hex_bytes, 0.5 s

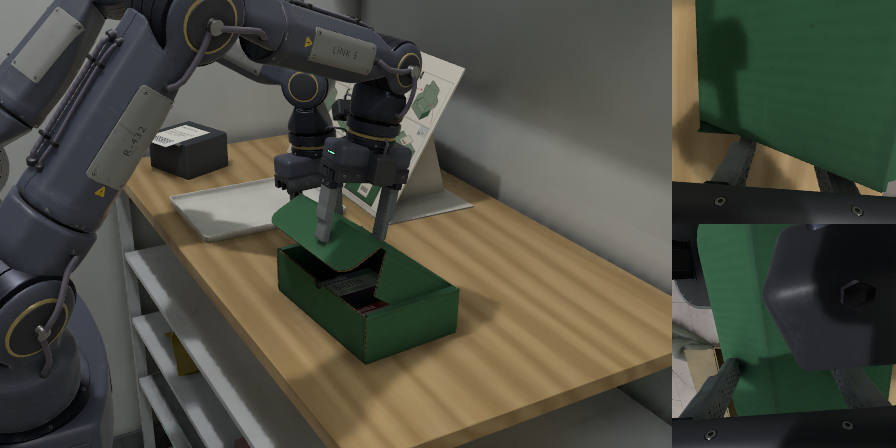R 24 466 999, -18 98 -12, 83 22 51, 82. L -24 529 1137, 6 99 -9, -85 0 -52, 49. Base. Camera 1411, 0 42 91, 100 0 0

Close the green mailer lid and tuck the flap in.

7FA8138736038067FF5868017FE8088008008008E7800800800
